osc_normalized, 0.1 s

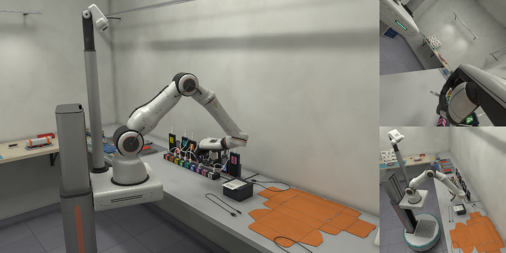R 500 209 928, -8 46 -88, -65 65 40, 0, tips 24 56 155, 27 75 157, 10 64 89, -14 61 79, -31 60 72. Base. Camera -144 -1293 1538, 35 91 -24, 93 -36 -1

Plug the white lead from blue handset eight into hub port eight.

[-0.006, 0.014, 0.038, 0.135, -0.070, 0.065, 1.00, 0.000, 0.000, 0.000, 0.000, 0.000, 0.000, 0.000, 0.000, 0.000, 0.000, 0.000, 0.000, 0.000, 0.000, 0.000, 0.000, 0.000, 0.000]
